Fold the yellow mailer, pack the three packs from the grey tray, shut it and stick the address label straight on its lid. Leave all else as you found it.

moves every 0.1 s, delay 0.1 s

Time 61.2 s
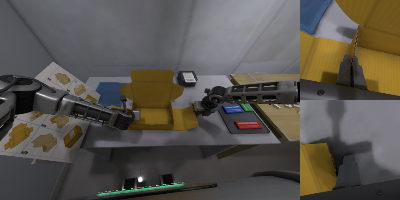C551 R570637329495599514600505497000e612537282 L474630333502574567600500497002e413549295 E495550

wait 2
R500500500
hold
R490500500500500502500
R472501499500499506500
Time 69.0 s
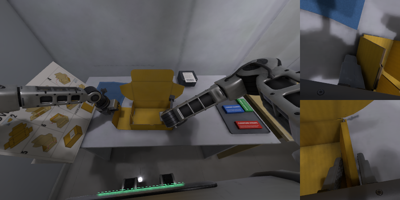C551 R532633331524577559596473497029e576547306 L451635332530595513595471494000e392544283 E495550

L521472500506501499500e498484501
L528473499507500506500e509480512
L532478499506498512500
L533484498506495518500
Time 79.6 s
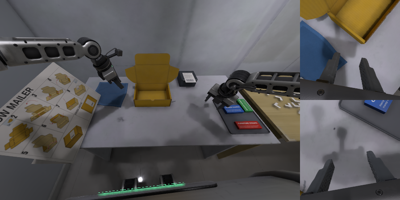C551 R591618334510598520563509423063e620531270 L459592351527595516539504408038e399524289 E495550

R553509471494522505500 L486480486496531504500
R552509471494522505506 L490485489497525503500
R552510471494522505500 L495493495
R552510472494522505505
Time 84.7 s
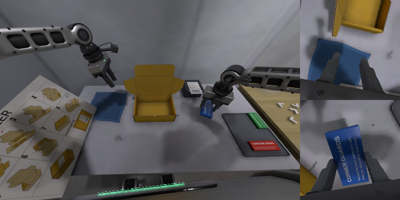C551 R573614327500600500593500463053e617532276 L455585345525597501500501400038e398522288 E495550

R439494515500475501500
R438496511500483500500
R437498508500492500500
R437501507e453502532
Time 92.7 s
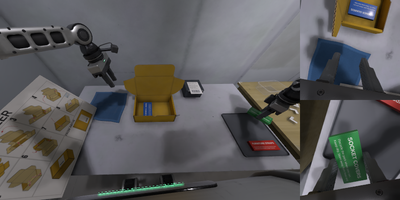C551 R648621319501600500424501435048e624535258 L455585345525597501500501400038e398522288 E495550

R453496506499468501500
R453496506499467500500
R453495506500467500500
R454495506500468501500e498496508 Le500500499
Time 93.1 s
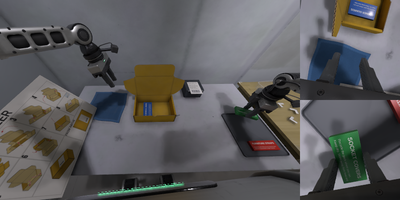C551 R629619322501600500465500406048e625534256 L455585345525597501500501400038e398522288 E495550

R454496507500468501500
R453496507500468500500
R453496505500468500500
R454495506500468500500
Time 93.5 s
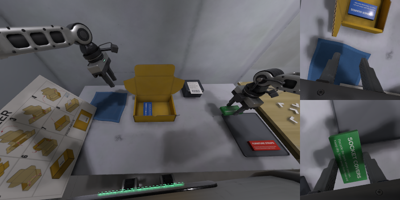C551 R608617325500600500514500401048e624533260 L455585345525597501500501400038e398522288 E495550

R454496506500468500500
R453496506499468501500
R454496506499468501500
R454496506500468500500
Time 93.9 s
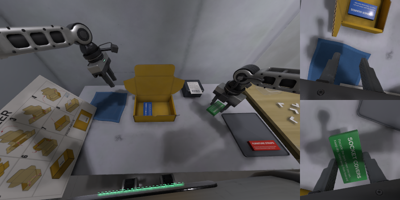C551 R588615328500600500559500419048e620533269 L455585345525597501500501400038e398522288 E495550

R453496506500468500500e483496528
R453495507500468500500
R454495507500468501500
R454496506500468501500
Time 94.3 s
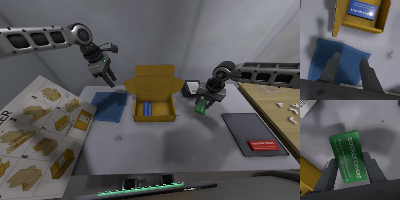C551 R568613331500600500590500457048e613532281 L455585345525597501500501400038e398522288 E495550

R451497506500473500500
R447499507500479500500
R442501508500488500500e458501533
R437502509e452501532
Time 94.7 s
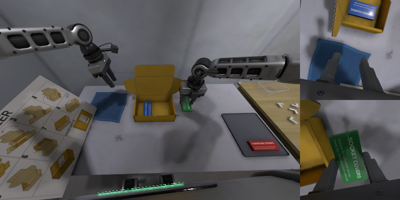C551 R546612334500600500600500497048e601533294 L455585345525597501500501400038e398522288 E495550

R435502509
R440503507
R463502504
R488501502
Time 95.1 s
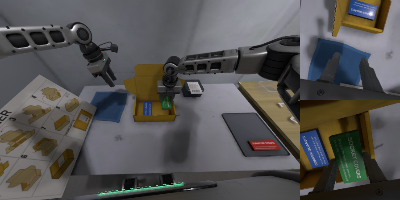C551 R519612338500600499600500500048e579534307 L455585345525597501500501400038e398522288 E495550

R500500501
hold
hold
hold
R501519500
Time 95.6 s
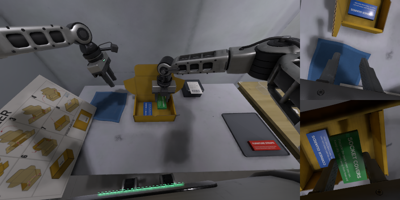C551 R516613338500600500600500500048e577535308 L455585345525597501500501400038e398522288 E495550

R501538500
R500546500
R499542501
R500530500
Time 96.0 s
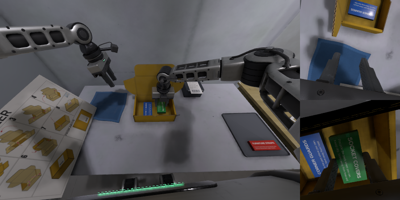C551 R516626338500600499600500500048e574542308 L455585345525597501500501400038e398522288 E495550

R500517499
R500506500
hold
hold
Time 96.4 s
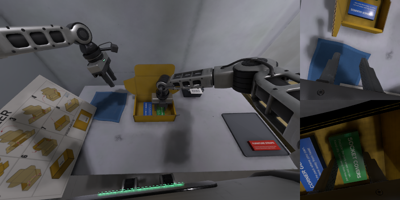C551 R516634339500600500600500500048e572547307 L455585345525597501500501400038e398522288 E495550

R500502500500500500516
hold
hold
hold
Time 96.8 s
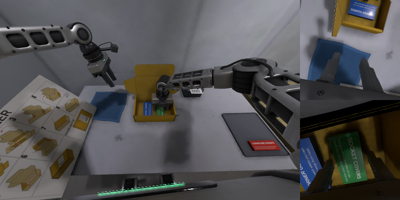C551 R516635338500600500600500500064e572547307 L455585345525597501500501400038e398522288 E495550

R500484498
R500458495
R508445491501503500500
R523450484500508500500e535466491
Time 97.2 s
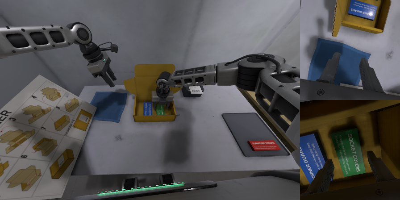C551 R516627337500600500600500500064e574542307 L455585345525597501500500400038e398522288 E495550

R539465480499514500500
R552484477499518500500
R560496475499521500500
R562499475499522500500
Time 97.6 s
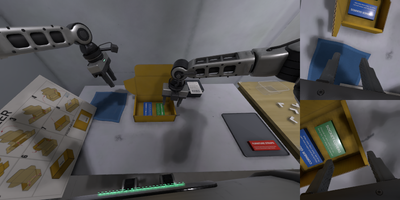C551 R531611329500600501598501481064e593532300 L455585345526597501500501400038e398522288 E495550

R561500475500522499500
R560503475500521499500
R560506475499521500503
R560508475499522500500
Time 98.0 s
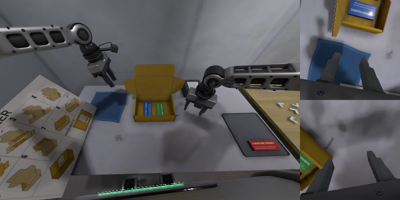C551 R557611318500600501587501451064e614532280 L455585345526597501500501400038e398522288 E495550

R560510476499522499500
R559511476500521499500
R559511476500521500500
R560511476500521500500
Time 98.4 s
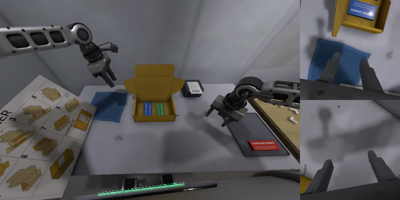C551 R583616307500600500566500425067e625533255 L455585345526597501500501400038e398522288 E495550

R560511476500521500500
R559511476500521499500e501500459
R559510476499521499500e498501465
R559510477500522500500e497502471
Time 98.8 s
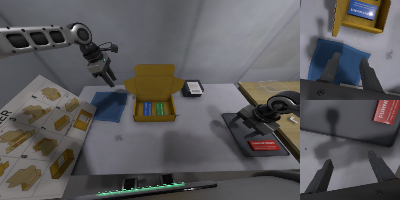C551 R609620296500600501539501408067e628532234 L455585345525597501500501400038e398522288 E495550

R559511476500522500500e497501476
R559511476500521500500
R546508482500516499500
R522504491500508499500
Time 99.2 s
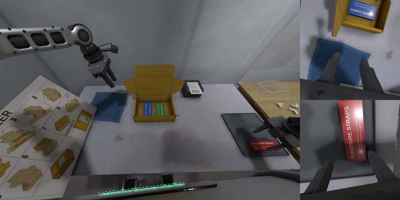C551 R635626285499600500507500400067e626534223 L455585345525597501500501400038e398522288 E495550

hold
hold
hold
R501515501500499500490
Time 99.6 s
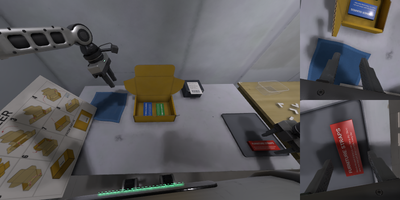C551 R640627283500600500500500400067e626534223 L455585345525597501500501400038e398522288 E495550

R501528502500499500486
R500523502
R500510501500500500480
R500503500
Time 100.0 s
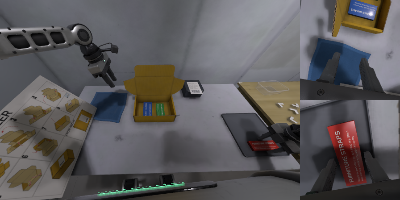C551 R641635283500600500501500400053e627534229 L455585345525597501500501400038e398522288 E495550

hold
hold
R499498500
R494476502
R486454507
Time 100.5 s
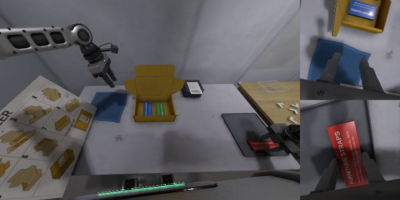C551 R641635283500600500501500400044e627534229 L455585345525597501500501400038e398522288 E495550

R468460516
R451480525
R443491531
R441493531
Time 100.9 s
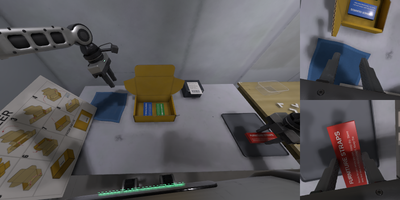C551 R628620290500600500501500400044e627532226 L455585345525597501500501400038e398522288 E495550

R441493530
R441493530
R441493530500501500500
R442494530
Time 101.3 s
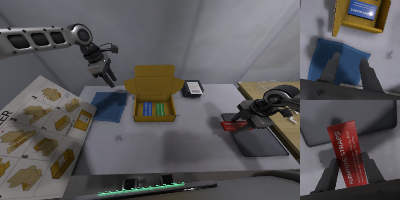C551 R602617304500600500501500400044e627533243 L455585345525597501500501400038e398522288 E495550

R442494530
R442493530e480501555
R442493530e474499555
R441493530e468499554
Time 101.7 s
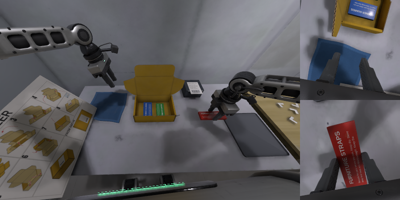C551 R577615317501600500500500400044e621534267 L455585345525597501500501400038e398522288 E495550

R440494529e464500550
R440495526e461500545
R438498519e458502540
R436500513e454505536
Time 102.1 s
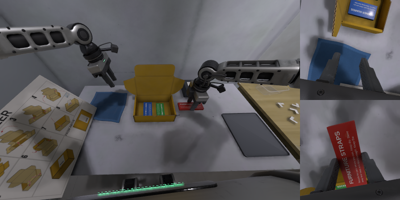C551 R551612330501600500500500400044e606534290 L455585345525597501500501400038e398522288 E495550

R434502509e451504532
R434503507
R435502506
R439502505
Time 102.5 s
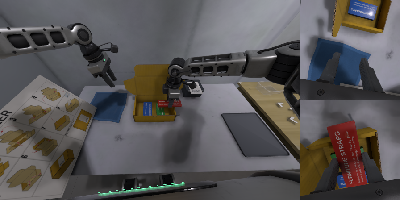C551 R523612335501600500500500400044e584536305 L455585345525597501500501400038e398522288 E495550

R462502503
hold
R501499501
hold
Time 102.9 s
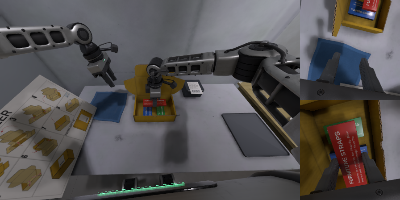C551 R506613337501600500500500400044e569538309 L455585345525597501500501400038e398522288 E495550

hold
hold
R501515500
R500530500
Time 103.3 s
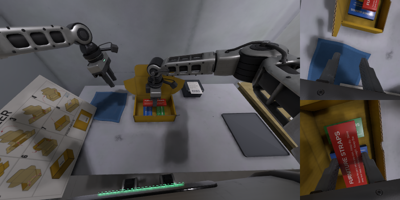C551 R506613337500600500500500400044e569538309 L455585345525597501500501400038e398522288 E495550

R500537500
R500533501
R500524500
R500515500
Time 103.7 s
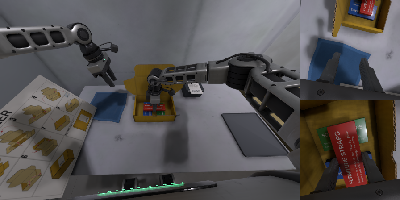C551 R506627337500600500500500400044e566545309 L455585345525597501500501400038e398522288 E495550

R500507500
hold
hold
R500502500500500500515
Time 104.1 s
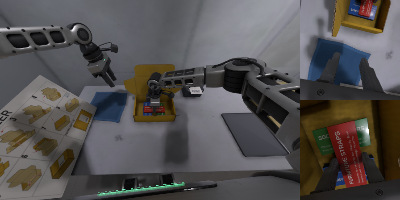C551 R506630337500600500500500400044e566548309 L455585345525597501500501400038e398522288 E495550

hold
hold
hold
R500495500
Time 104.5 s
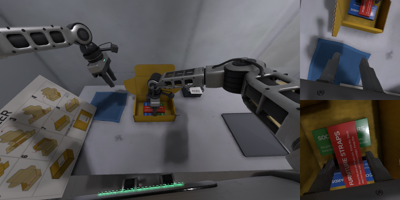C551 R506631337500600500500500400059e566548309 L455585345525597501500501400038e398522288 E495550

R501474501501500500500
R502450502503500500487
R504439504505500500500
R506439506507500500483
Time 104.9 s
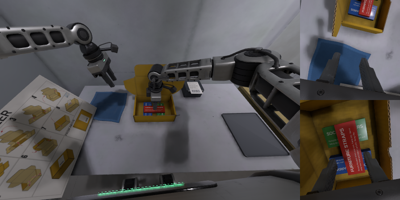C551 R506616338500600503500503400046e569542309 L455585345525597501500501400038e398522288 E495550

R508440507509501500500e516463497 Le500499500
R508440507509501500489
R508440507509500500500
R507441508509500500489
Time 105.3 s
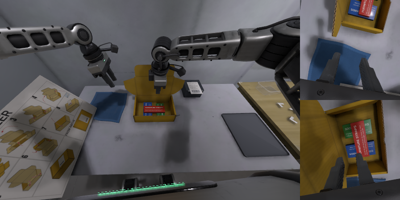C551 R510590341500599517500517401023e576526308 L455585345525597501500501400038e398522288 E495550

R507441509509500500500
R507444513509500500488
R505462530510500500500
R502484545509500500500
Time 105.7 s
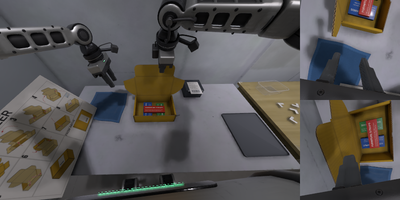C551 R513565346499595531500531405000e581514304 L455585345525597501500501400038e398522288 E495550

R500504535506500499500
R500515514
R500513495
R500507485e507498497
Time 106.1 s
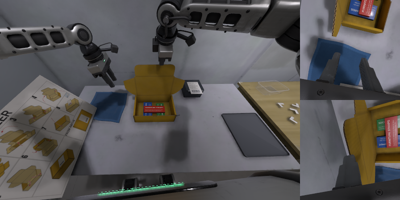C551 R513566357501593537500537407000e578515305 L455585345525597501500501400038e398522288 E495550

R500510478
R500516474
R500526474
R500535478
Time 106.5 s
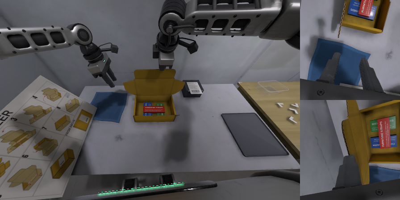C551 R513568348500592540499540408000e581514305 L455585346525597501500501400038e398522288 E495550

R500541484
R500536490
R500531495
R500526499
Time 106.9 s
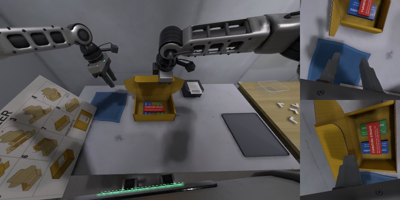C551 R513582342500592538500538408000e582520305 L455585345525597501500501400038e398522288 E495550

R500514501
R500500499
R500485497
R501477494
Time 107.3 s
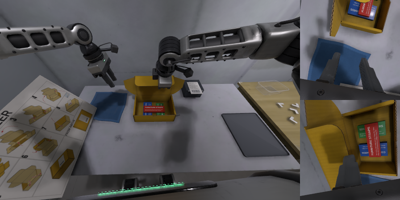C551 R513586341500593538500538407000e582523305 L455585345525597501500501400038e398522288 E495550

R501474493
R503474494499500501510
R518477499494499504508e522490487
R536481506489498506507
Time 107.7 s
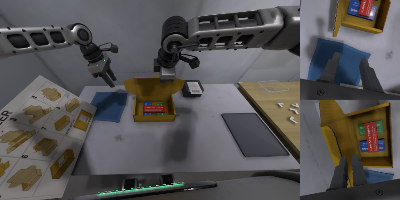C551 R515574339499593536500536407010e584518303 L455585345526597501500501400038e398522288 E495550

R547490515488498507500
R549500521488499508519 L502500502
R546512524487499508500 L509502511
R540522525487498508511 L517503522
